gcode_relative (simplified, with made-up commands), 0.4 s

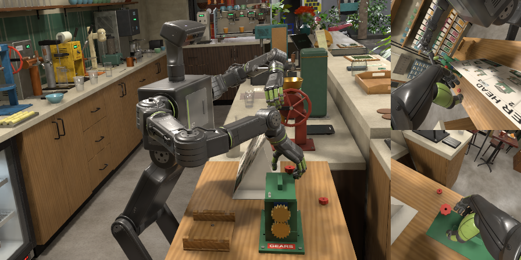R 451 -51 200, -33 21 -92, 90 37 -24, 54, tips 15 12 124, 21 82 126, 4 80 125, -13 79 121, -27 83 109. L 300 308 323, 22 -5 -97, 3 100 -4, 25, tips 15 -27 124, 21 -67 126, 3 -67 125, -13 -67 121, -27 -69 109. Base. Camera 863 -1383 767, -47 84 -28, 88 47 -7

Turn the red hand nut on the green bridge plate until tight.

T1 G91 G1 X-13.1 Y81.2 Z-0.6 A-0.1 B0.1 C0.0 S53.9
T1 M100 (index) 0.3 1.0 -0.6
T1 M100 (middle) 0.8 2.5 1.5
T1 M100 (ring) 1.0 1.5 -0.3
T2 G91 G1 X1.6 Y3.6 Z-1.4 A-0.1 B0.1 C0.0 S25.1
M100 (base) -0.2 -0.3 0.1
